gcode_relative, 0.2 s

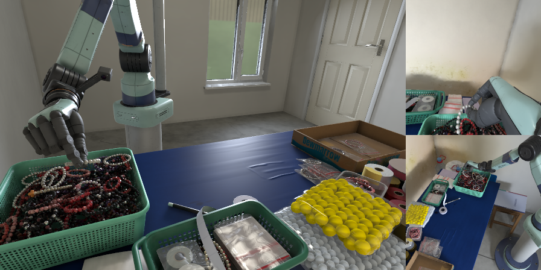R 647 329 165, 26 63 -74, 83 25 50, 0, tips 15 36 124, 17 53 126, 7 45 63, -10 42 56, -22 42 51. Camera 912 659 377, -86 -33 -39, -37 93 4

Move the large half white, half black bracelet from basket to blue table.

G91 G1 X-6.3 Y1.8 Z0.9 A0.1 B0.2 C0.0 S0.0
